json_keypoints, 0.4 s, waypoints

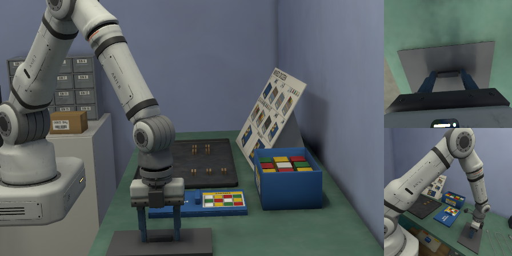R 441 -320 23, 1 0 -100, 100 1 1, 61. Base. Camera 572 -1500 520, -4 98 -22, 100 4 -4
{"arm": {"points": [440.1, -319.7, 143.5, 400.5, -319.9, 23.2, 481.2, -319.1, 23.7]}, "base": [0.0, 0.0, 0.000]}

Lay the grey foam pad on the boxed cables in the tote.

{"arm": {"points": [440.0, -319.0, 141.9, 411.5, -319.6, 21.7, 470.4, -319.6, 22.2]}, "base": [-0.8, 0.1, 0.000]}
